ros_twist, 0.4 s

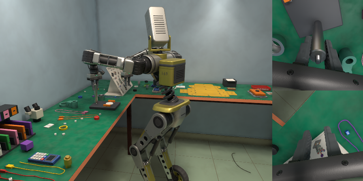R 474 -115 116, 0 0 -100, 0 100 0, 26. L 487 230 148, 0 0 -100, 2 100 0, 24. Base. Camera -784 1147 540, 65 -71 -26, -74 -67 -1

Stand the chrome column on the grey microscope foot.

right_twist: {linear: {x: 0.000, y: 0.000, z: 0.000}, angular: {x: 0.00, y: 0.00, z: 0.00}}
right_gripper: {position: 0.026}
left_twist: {linear: {x: -0.001, y: 0.000, z: 0.000}, angular: {x: 0.00, y: 0.00, z: -2.05}}
left_gripper: {position: 0.018}
cmd_vel: {linear: {x: 0.000, y: 0.000}, angular: {z: 0.000}}
